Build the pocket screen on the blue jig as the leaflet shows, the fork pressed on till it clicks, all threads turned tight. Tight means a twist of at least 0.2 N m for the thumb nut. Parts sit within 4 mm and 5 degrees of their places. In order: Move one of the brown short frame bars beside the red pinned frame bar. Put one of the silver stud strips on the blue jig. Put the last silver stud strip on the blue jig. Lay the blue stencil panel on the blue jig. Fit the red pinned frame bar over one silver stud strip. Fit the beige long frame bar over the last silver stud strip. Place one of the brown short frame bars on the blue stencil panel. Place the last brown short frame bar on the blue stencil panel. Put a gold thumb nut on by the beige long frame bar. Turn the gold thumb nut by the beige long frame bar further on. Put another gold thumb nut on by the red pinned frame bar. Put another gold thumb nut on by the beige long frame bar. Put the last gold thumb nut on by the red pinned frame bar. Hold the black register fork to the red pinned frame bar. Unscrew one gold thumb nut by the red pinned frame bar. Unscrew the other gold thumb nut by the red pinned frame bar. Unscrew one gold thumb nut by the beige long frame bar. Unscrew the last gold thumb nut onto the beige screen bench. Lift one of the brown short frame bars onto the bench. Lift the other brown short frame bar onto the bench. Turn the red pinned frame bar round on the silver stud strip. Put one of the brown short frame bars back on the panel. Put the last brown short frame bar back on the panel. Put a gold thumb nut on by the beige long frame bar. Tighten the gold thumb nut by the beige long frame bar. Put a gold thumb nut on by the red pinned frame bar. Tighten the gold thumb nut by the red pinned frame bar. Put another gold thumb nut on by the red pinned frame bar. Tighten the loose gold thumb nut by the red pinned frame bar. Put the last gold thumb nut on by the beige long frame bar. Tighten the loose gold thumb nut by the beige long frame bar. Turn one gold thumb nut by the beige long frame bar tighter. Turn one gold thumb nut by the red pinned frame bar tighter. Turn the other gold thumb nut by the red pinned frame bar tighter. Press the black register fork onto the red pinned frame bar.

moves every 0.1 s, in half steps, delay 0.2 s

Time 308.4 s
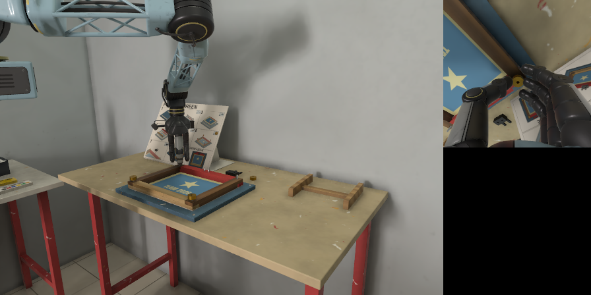C514 R454588566500600503484498599020t500479675i530516677m500522678r470515677e481466465

R500484500t500504499m500493498
Rt500503499i500501500m500494498r500501500
Rt500502499
Rt500501500i500502501m500495499r500502501
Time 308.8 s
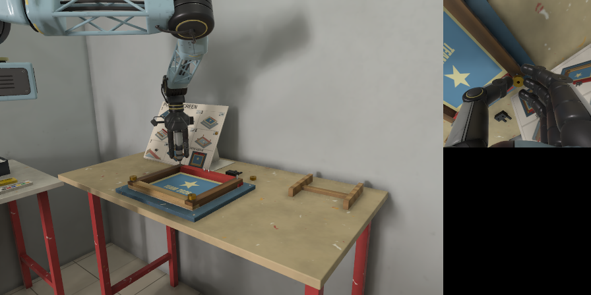C514 R454584566500600503484497599020t500480676i530515677m500523679r470515677e481464464

hold
R498496502t500503499i500501500m500494498r500501500
R487488507500502500500
R472482513500506500500t500503499m500496499
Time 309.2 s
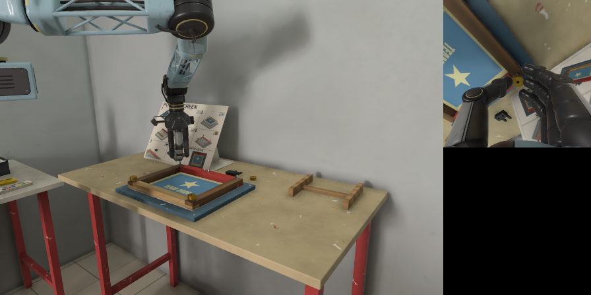C514 R454584566500600503484497599021t500479676i530517678m500522679r470516678e481464464

R445488526500512500500
R421496537500520500500t500504499m500496499e487506557
R404504547500526500500m500495498e484516569
R406512545500528500500e479522574
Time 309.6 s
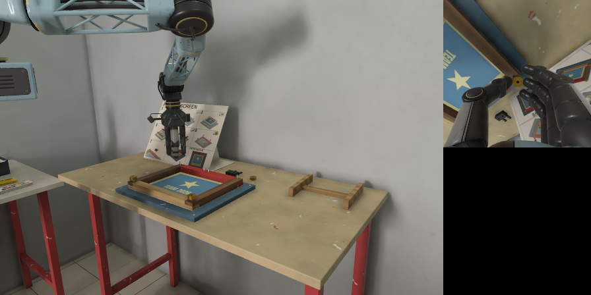C514 R448581569500600503488497599020t500479676i530517677m500522679r470516677e480462467

R423530535500524498500e480528566
R445550524500520498500e482540550
R472556515500514500500
R489558505500508500500
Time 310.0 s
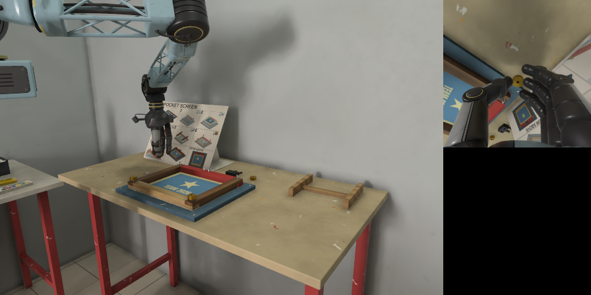C514 R430584577501600502506498600020t500479676i530517677m500522678r470516677e476466481

R498550500502504500500
R498536500
R500520498
hold
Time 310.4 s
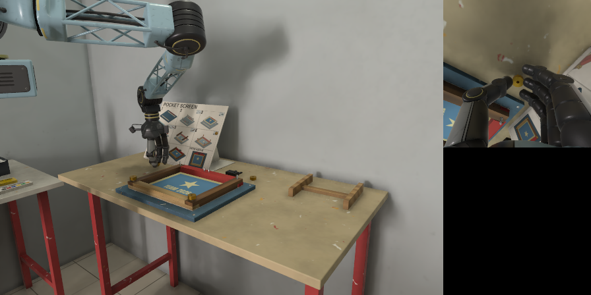C514 R426595579501600502514498599020t500479676i530517677m500522678r470516677e474474487

hold
R500498500
hold
hold
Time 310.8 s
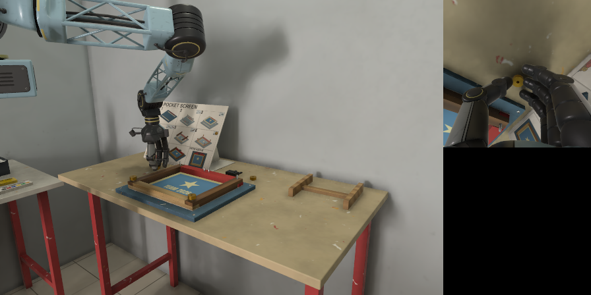C514 R426598579501600502514497599020t500479676i530517677m500522678r470516677e474475487

R500502500
R500506500
R500508500
R500508500
R500508500e500512498
R500508500
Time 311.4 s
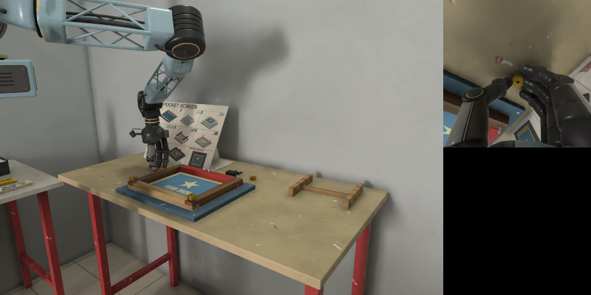C514 R426599579501600502514497599020t500479676i530517677m500522678r470516677e474476487

R500508498
R500498500
hold
hold
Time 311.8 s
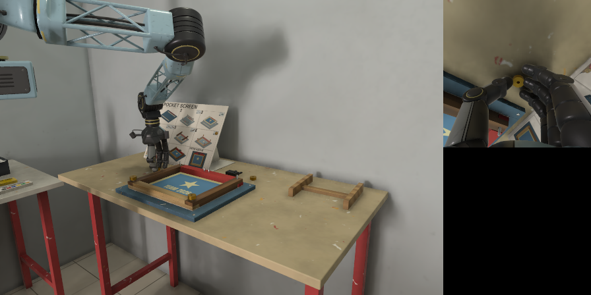C514 R426600579501600502514497599020t500480676i530517677m500523678r470516677e474477487

hold
hold
hold
Rt500502499m500497499
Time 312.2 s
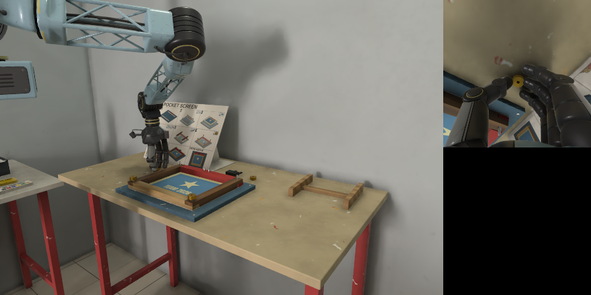C514 R426600579501600502514497599020t500479676i530517677m500523678r470516677e474477487

R500500498t500501500m500499500
Rt500499500m500501500
Ri500501500r500501500
R500500500t500498500i500502500m500501500r500502500
Rt500498500i500503500m500501500r500503500
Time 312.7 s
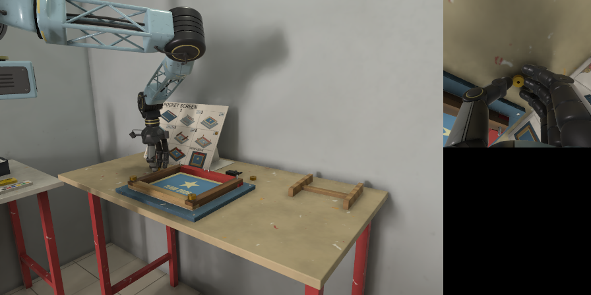C514 R426600579501600503514497599022t500479676i530517677m500524679r470516677e474477487

Rt500495500i500505500m500504500r500505500
Rt500492500i500508501m500506500r500509501
hold
Rt500496500m500502500
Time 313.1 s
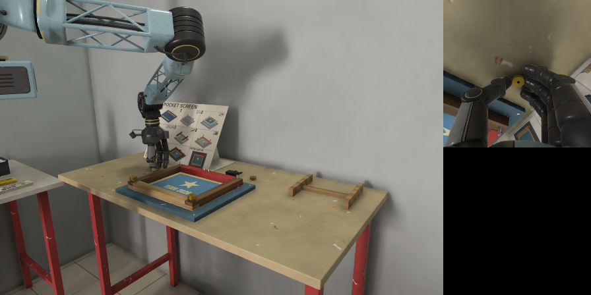C514 R426600579501600502514497599028t500476676i530521677m500527679r470520677e474477487

Rm500499499
Ri500502500m500497499
Ri500501500r500501500
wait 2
R500480500
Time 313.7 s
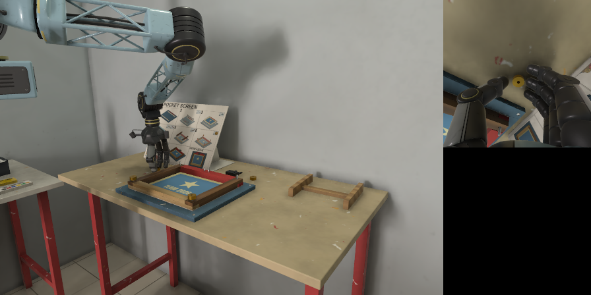C514 R426600579501600502514497599034t500471676i530527678m500528678r470527678e474477487

R498458498500504500500
R499436490500520500500
R497432477502538500500e514462467
R497444471506556501500e518474454
R494464467508568501500e516494453
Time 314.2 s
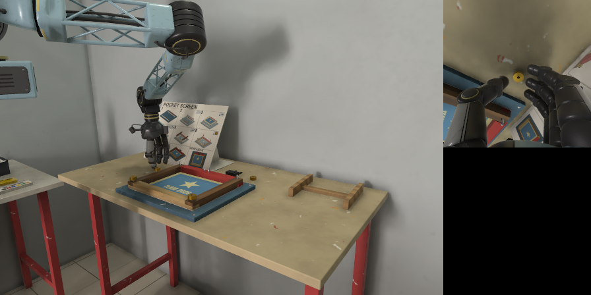C514 R426593578502600503519497598034t500471676i530527678m500528678r470527678e475472485

R494478467510574501500e516504450
R494486467512574501500e514516449
R494490467514574502500e514520445
R496494465516576502500e513530443
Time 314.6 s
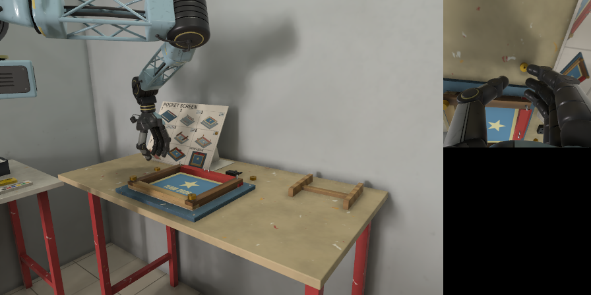C514 R425584572503600507559493580034t500471676i530527678m500528678r470527678e478469476

R496496465516578504500e511538441
R494500467517580506500e507550442
R494500467519580506500e503560440
R492502467519580508500e500574434
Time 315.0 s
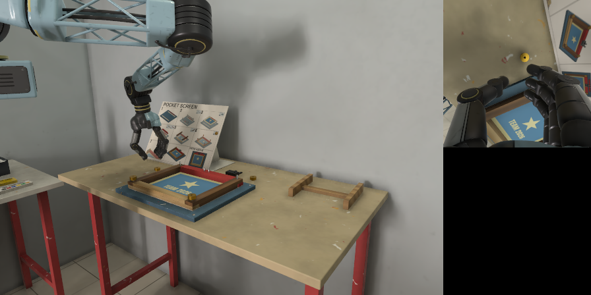C514 R424582565507598516594488531034t500471676i530527678m500528678r470527678e481477462

R494502467519582510500e496582429
R494502467521584512500e488588430
R496500469521582512500e482592433
R495500471518578514500e482574444
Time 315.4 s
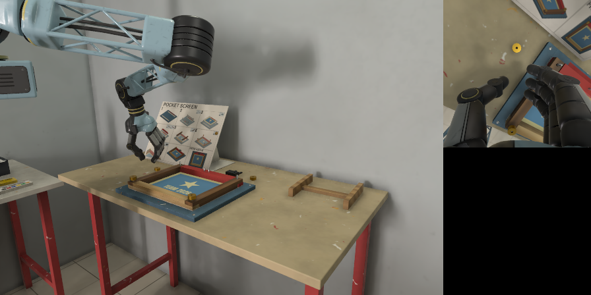C514 R423582559511597522598493480034t500471676i530527678m500528678r470527678e481489451

R495502473516572516500e488538462
R495502475514568516500e493518473
R495502475512568518500e496506481
R495500475512570520500e502492486
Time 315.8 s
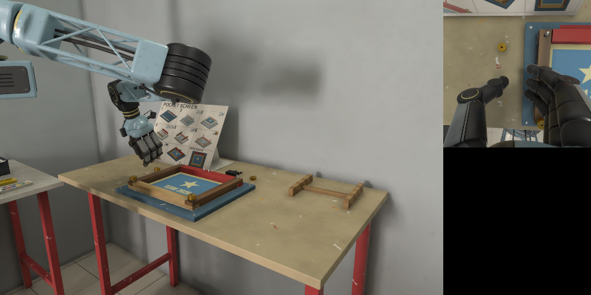C514 R423582553515595528573509432034t500471676i530527678m500528678r470527678e478503439

R499498476510570519500e505482489
R497500475508570521500e502494486
R497500475508572521500e500496486
R497500475506572521500e496510483
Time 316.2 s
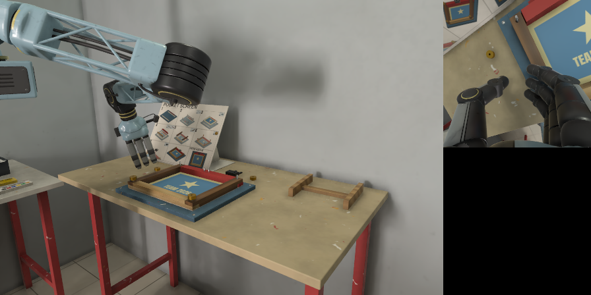C514 R422582548516595528530522407034t500471676i530527678m500528678r470527678e478503435

R497498473504572521500e502496486
R495500473501572522500e505486493
R497500475501572522500e505482495
R497500475499574522500e497504488
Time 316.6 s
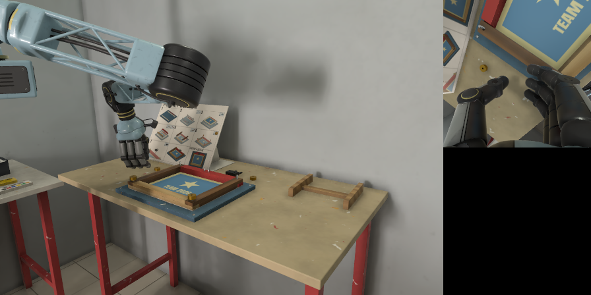C514 R421582543515596524478527406034t500471676i530527678m500528678r470527678e477503432

R497498473497574522500e499498490
R497498471496576520500e503490492
R497500471494576519500e503488492
R497500471494576517500e497502488
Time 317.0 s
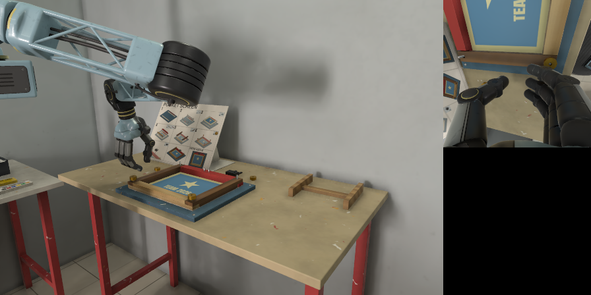C514 R420582538510598518431520431034t500471676i530527678m500528678r470527678e477502430

R498500470494576515500e500498486
R496500467492578515500e500498484
R496500465492578513500e498498480
R496502465493576511500e497500477
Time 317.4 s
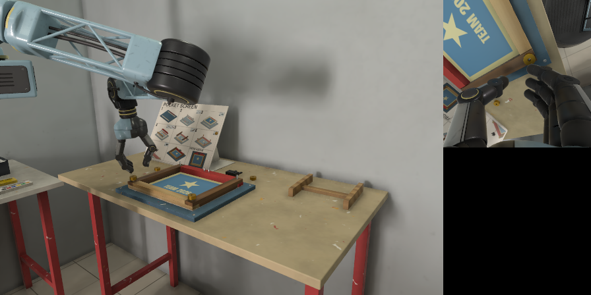C514 R420582532505599510403508476034t500471676i530527678m500528678r470527678e477501427

R496506465493572509500e497498477
R496514469493562507500e498498482
R497520477495552505500e500496486
R498526486496538504500e501498494
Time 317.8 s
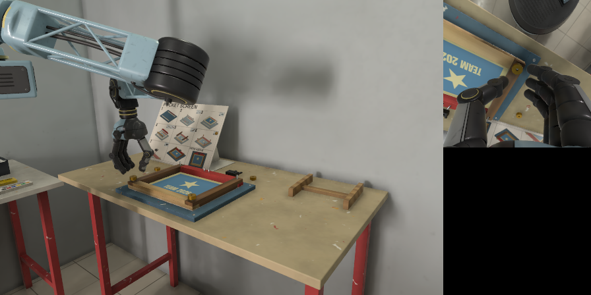C514 R419583524500600504404499529034t500471676i530527678m500528678r470527678e477501422

R499528492498524502500e502496500
R498522498500512502500e502494502
R500510498e500496502
hold
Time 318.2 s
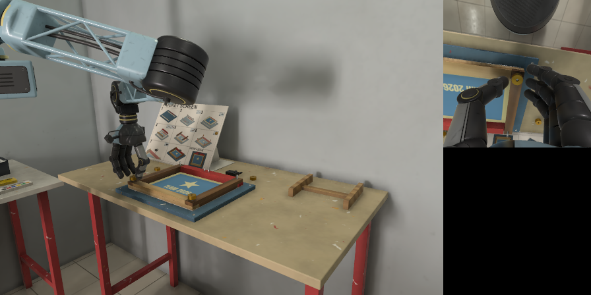C514 R418588521498600501417498555034t500471676i530527678m500528678r470527678e477501421

R500500500500500500500
hold
R500500502500494500500t500503500i500497500m500498500r500497500
R502500502500476500500t500506500i500495500m500496500r500494500
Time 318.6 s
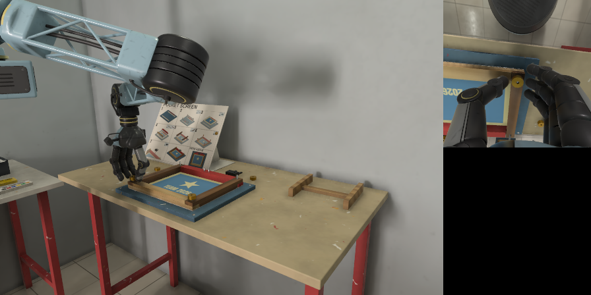C514 R418589521498600501418497557034t500471676i530527678m500528678r470527678e477500421

R504502502500454500500i500495500m500496500
R504502502500432500500t500506500i500495500m500496500r500494500e515452526
R502500502500416500500t500505500i500495500m500496500r500495500
R500498502500408500500t500502499i500499500m500499500r500499499e516438536
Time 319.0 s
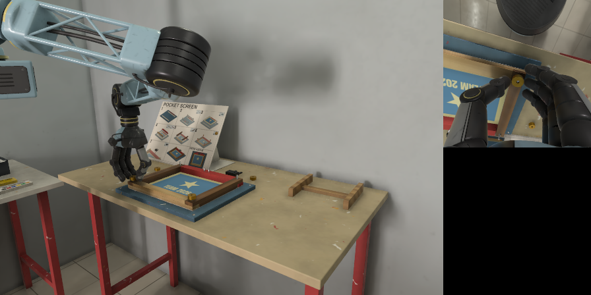C514 R419589521498600501408498538026t500475676i530523678m500524678r470522678e478497423

R502498502500406500500t500505498i500498499m500497499r500498499
R500500500500406502500t500509496i500497498m500494498r500497498e510442537
R500500502500406502500t500510496i500496498r500496498
R500500500500404502500t500510497i500495499m500492498r500495499e506446539
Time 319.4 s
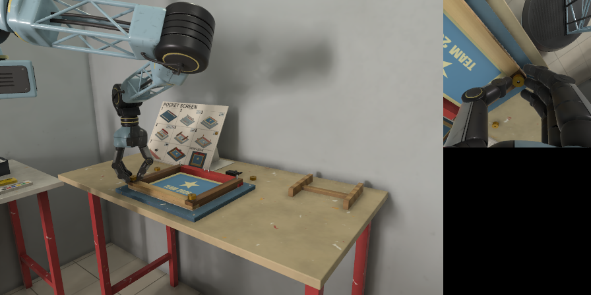C514 R419589522498600500403498475022t500479675i530520678m500524678r470519678e481484430

R500498500500404500500t500509497
R500498500500404500500m500491497e503442541
R500498500500402500500t500509497i500498500m500489497r500498500
R500500500500402500500e499444542
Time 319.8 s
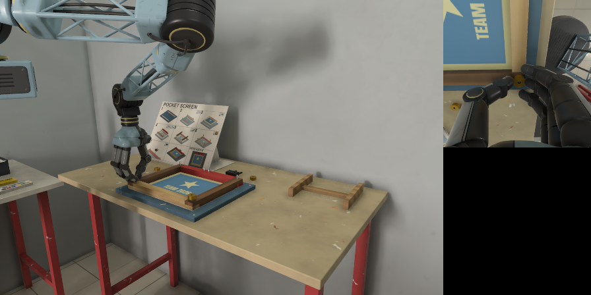C514 R418589522499600498447498415020t500482675i530515676m500525678r470514676e483469441

R500498498500404500500e495448542
R500498498500404500500r500499500
R502498498498402500500t500507498e493448543
R502500498498402500500t500507498i500501500m500491498r500501500
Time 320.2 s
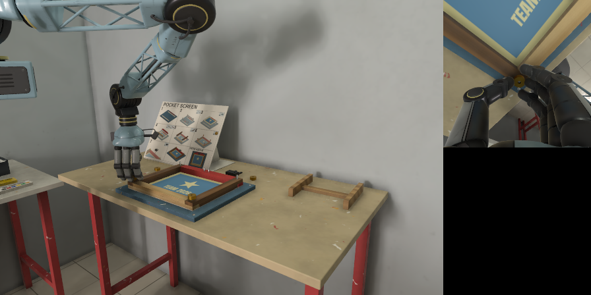C514 R418589522500600498504498400019t500482675i530513676m500524678r470513676e483461448

R502500498500404500500t500506498m500492498
R502500496500404500500t500505498i500502500m500493498e490444537
R504500498500402500500t500504499i500502501r500502501e485452539
R504500498498400500500
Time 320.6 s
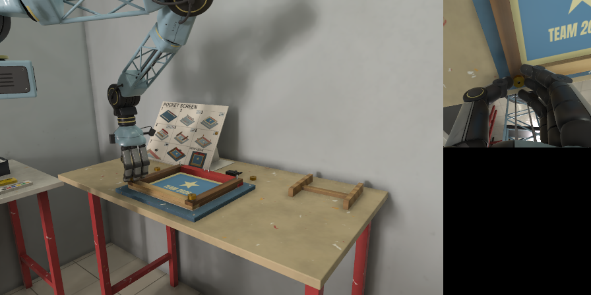C514 R417589522502600499566498425020t500481675i530514676m500524679r470513676e481450457

R504500498500400500500t500506498r500501500e481448542
R504500498500400500500
R504500498500398500500t500506498e477448544
R504500498498398500500
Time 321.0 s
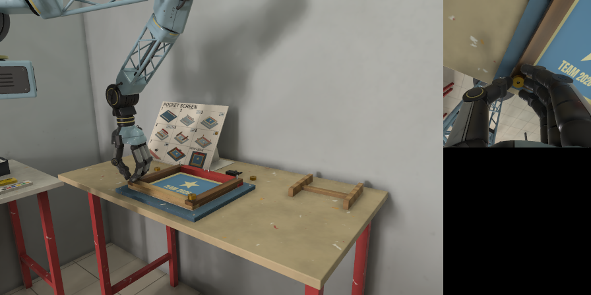C514 R417589521502600500600498494020t500480676i530516677m500523678r470515677e477437467

R504500500498398500500e470448551
R504500500500398500500t500507498
R504500498500398500500e463448554
R504500500498396500500e456446563
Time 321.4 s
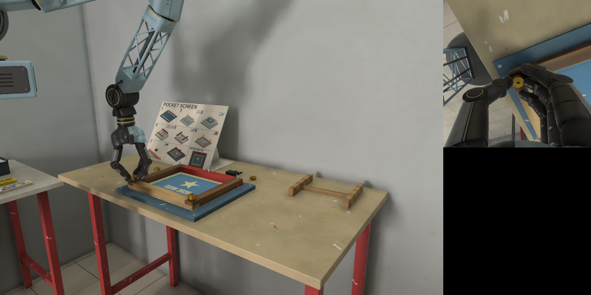C514 R418589521502600501584497554020t500480676i530516677m500523678r470515676e472429476

R504500500498394500500
R504500500498390500500
R504500500500386500500e436450579
R504500502500384500500t500506498e432456581
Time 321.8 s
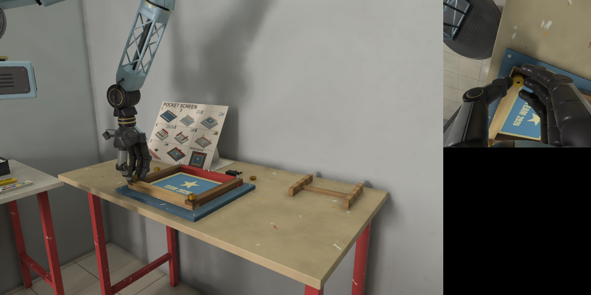C514 R418589521501600502525498597020t500480676i530516677m500523678r470515676e464419487

R504500502498418500500e449470558
R502500502498462500500m500495499r500500501
hold
hold
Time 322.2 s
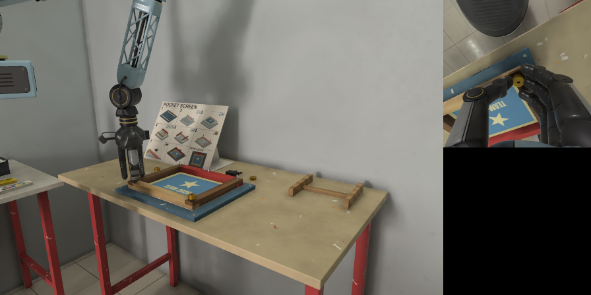C514 R418589521499600502460498592020t500480676i530516677m500523678r470515676e452410501

Rt500505498i500501500
R500500502500506500500t500503499m500497499
R500498502500514500500t500501500i500501500m500499500
R500498502500534500500t500499500m500501500r500501500
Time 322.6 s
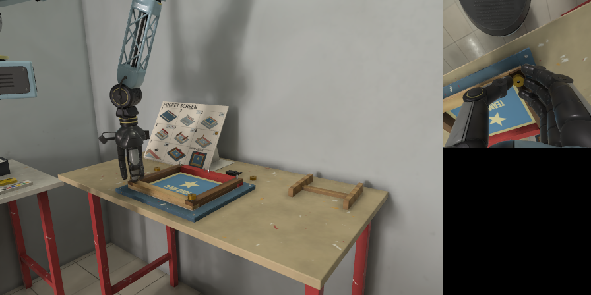C514 R418589521499600502459498591020t500480676i530516677m500523679r470515677e451410503

R498500502500568500500m500501500
R498502500502598500500t500499500i500501500m500502500r500502500e565542427
R496502498502610500500i500502500r500502500e573552414
R498500498502610500500t500497499i500505500m500505500r500505500e566556415
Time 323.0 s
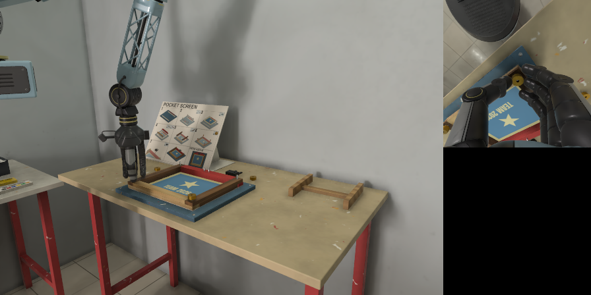C514 R418589521500600502491498600023t500478676i530517677m500524679r470515677e454411499

R496500502500606500500t500493499i500507500m500505499r500509500e555556426
R498500502500604500500t500493499i500507500m500503499
R498502500502602500500t500496500i500505501m500500499e541556438
R500502500502600498500m500498500r500503501e539556442
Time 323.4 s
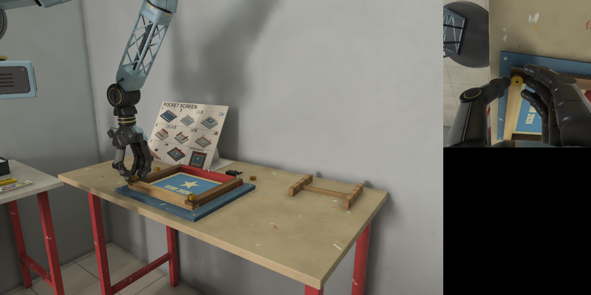C514 R418589521501600501563498578031t500474676i530522677m500529678r470522677e467421483

R498502502502598498500m500497500
R500502502500596500500e528556451
R500502502500568500500
hold
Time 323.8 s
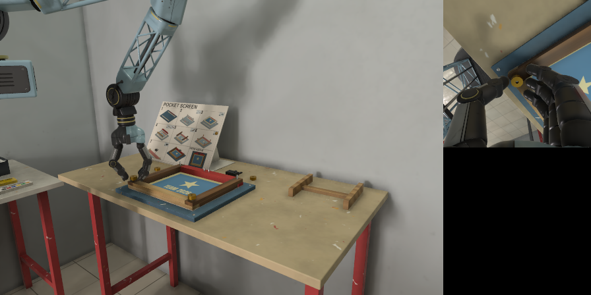C514 R418589521502600500599498510032t500471676i530526678m500527678r470526678e475435469

hold
R498500500500500500500
hold
hold
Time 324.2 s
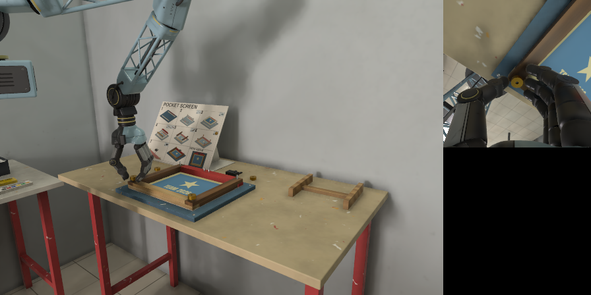C514 R418589522502600500600498497032t500471676i530526678m500526678r470526678e476437468

R498500498500480500500t500502500i500497500m500498500r500497500
R496500496500456500500t500505500i500495500m500496500r500494500
R496500496500430500500i500495500m500496500e482468532
R498500496500412500500t500505500i500495500m500496500r500494500
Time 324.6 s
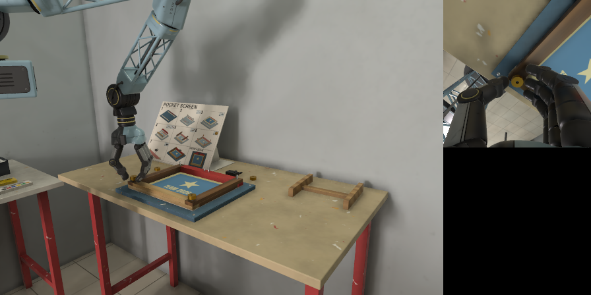C514 R418589521502600500600498505030t500472676i530525678m500525678r470525678e476436468

R500500498500402500500t500505500i500496500m500500501e470450549
R500498498500398500500t500501500i500499500m500499500r500499500
R500498498500396500500t500503499i500499499m500497499r500498499e459446560
R502498498498394500500t500507497i500497498m500494498r500496498e454446565
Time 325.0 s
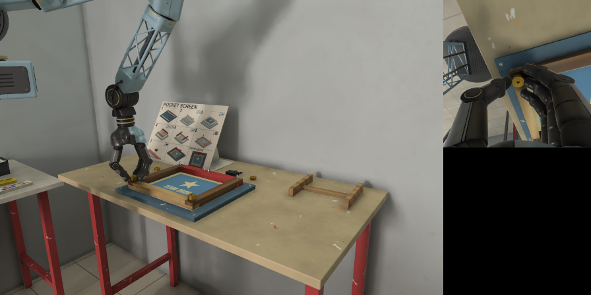C514 R417589520502600502579497562023t500478676i530519678m500524679r470519678e472428476

R502500500498392500500t500510496i500495498m500493498r500495498
R502500500498388500500m500493498e439448577
R502498500498388500500t500508497i500496499m500491497r500496499
R502498502498384500500m500490497e428454582
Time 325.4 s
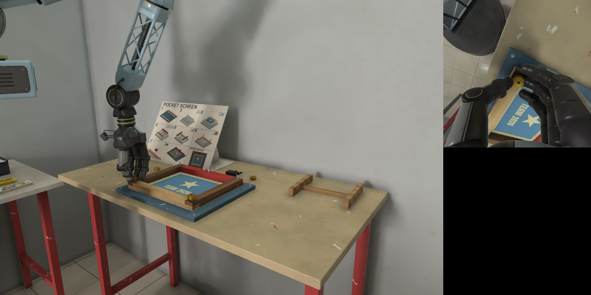C514 R418589520500600503514497599020t500481674i530516676m500524678r470515677e463418489

R504498502498380500500
R502498502498406500500
R500498502498454500500t500508498i500499500m500489497
R500500500
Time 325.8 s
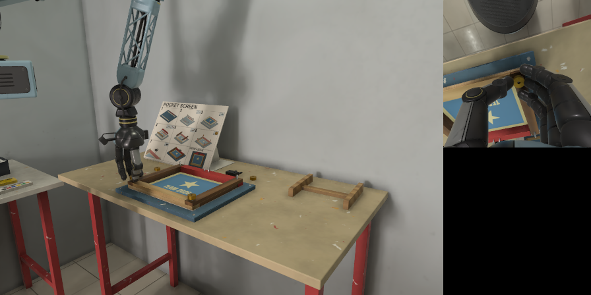C514 R418589520498600502437497578019t500481674i530513676m500524678r470512676e449409505

R500500500500500500500r500499500
R500500500i500499500m500488497
Rt500507498
R500500500t500505498m500492498
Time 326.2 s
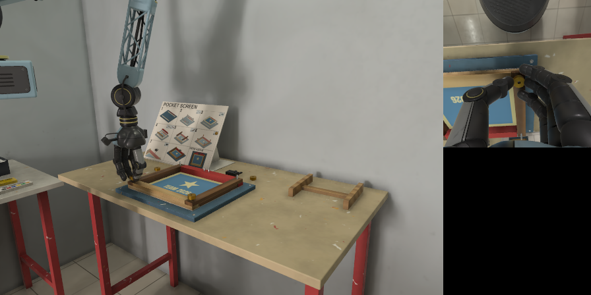C514 R418589520498600502429498570019t500482675i530512676m500524679r470512676e444407510

Rt500501499m500498499
Rt500501500m500500499
Rt500501500m500499500
Rm500499500
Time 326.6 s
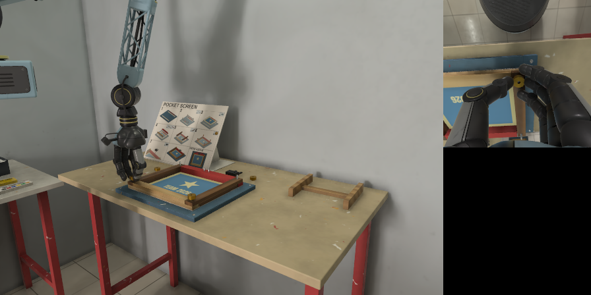C514 R418589520498600502429498570020t500481675i530512676m500525679r470511676e444407510

hold
hold
R500498500t500502499m500498499
R500496500
R500494500t500503499m500497499
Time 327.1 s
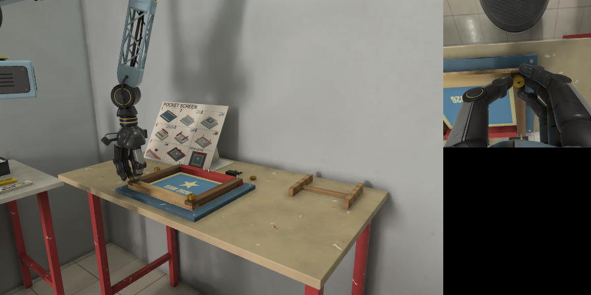C514 R418589520498600502429498570022t500480675i530512676m500525679r470511676e444407510

hold
R500496500t500503499
Rm500496499
Rt500503499
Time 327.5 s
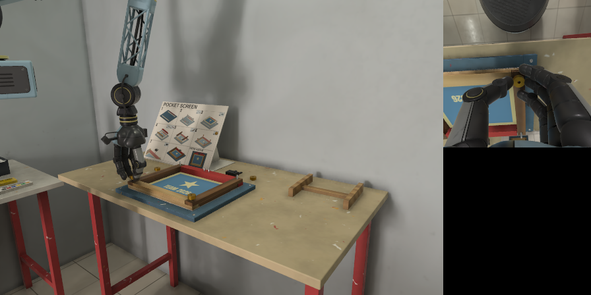C514 R418588520498600502429498570021t500481675i530512676m500525679r470511676e444406509

hold
hold
R500490500t500504499m500495499
R500482500
